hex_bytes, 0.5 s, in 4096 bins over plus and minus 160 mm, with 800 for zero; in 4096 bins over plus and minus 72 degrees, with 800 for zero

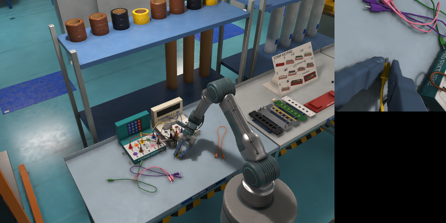R 11 1329 1242, -49 74 -47, -85 -28 45, 12. Base. Camera 1347, -2 63 78, 100 3 0

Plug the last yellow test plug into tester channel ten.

7987BF7916A676199FE48800800800
